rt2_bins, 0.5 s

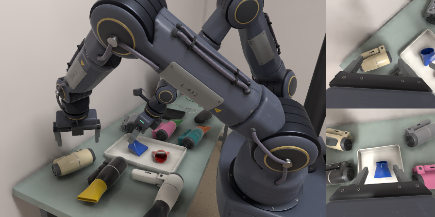R 490 9 77, 50 -1 -87, -1 -100 0, 74. L 617 171 104, 30 -24 -92, -71 -70 -5, 103. Base. Camera 120 627 479, 37 -85 -38, -91 -41 4

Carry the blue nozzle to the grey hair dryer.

0 147 122 93 128 128 124 84 128 128 128 128 128 128 16 128 128 128
